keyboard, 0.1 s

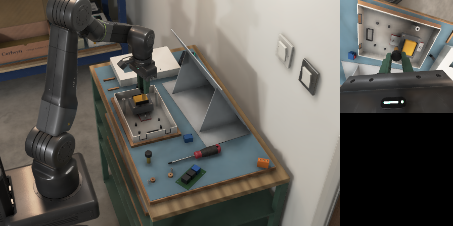R -89 1205 1502, 0 100 -1, -63 1 77, 23. Base. Camera 1370, 1 66 75, 100 -1 0

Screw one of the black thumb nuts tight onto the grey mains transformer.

> a9 w22 q3 x6
